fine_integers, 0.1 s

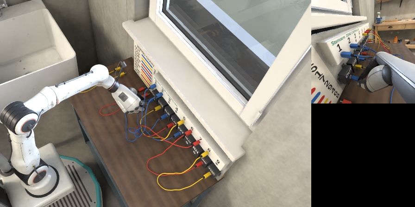R 688 11 67, 64 -3 -77, -5 -100 0, 0, tips 21 51 178, 24 72 178, 9 61 101, -14 57 90, -30 56 80. Base. Camera 226 -631 1248, 35 43 -83, 83 -56 7
68755,1108,6701,29346,-727,10622,0,2100,5103,17794,2366,7247,17802,870,6052,10074,-1371,5712,8971,-2959,5620,8045,0,0,0

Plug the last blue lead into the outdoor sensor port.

69611,1199,6944,29368,-671,10690,0,2234,6964,17271,2567,6028,17356,870,6063,9609,-1371,5713,8564,-2881,5682,7770,-22,-3,0
